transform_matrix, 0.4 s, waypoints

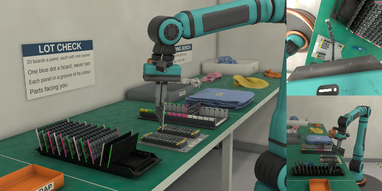R 225 453 177, 11 2 -99, 53 85 7, 4. Camera -524 1111 407, 77 -61 -20, -63 -78 -3
matrix: -0.844 0.527 0.106 0.225 0.531 0.847 0.019 0.453 -0.080 0.072 -0.994 0.177; gripper: 0.004

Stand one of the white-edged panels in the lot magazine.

matrix: -0.996 -0.026 0.085 0.248 -0.026 1.000 -0.005 0.351 -0.085 -0.007 -0.996 0.177; gripper: 0.000
